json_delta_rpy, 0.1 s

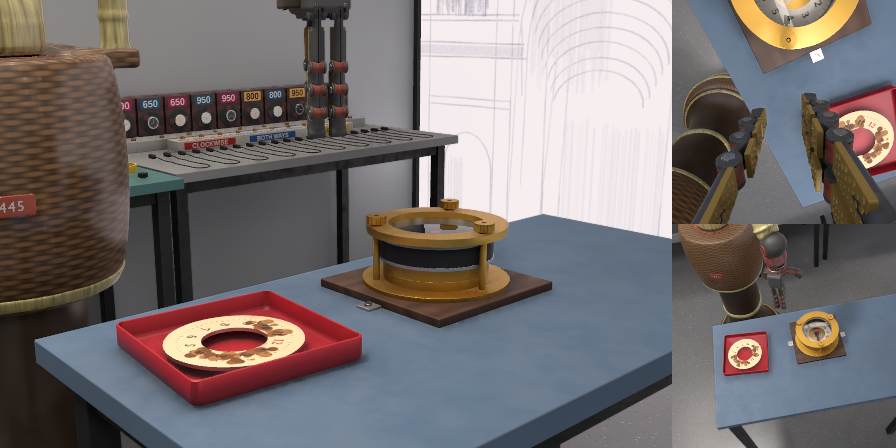R 418 346 224, 0 0 -100, 99 -12 0, 34. Camera 1341 -67 334, -88 41 -23, 43 90 -1

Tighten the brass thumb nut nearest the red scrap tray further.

{"arm": {"position": {"x": 0.2, "y": 0.4, "z": -0.2}}}
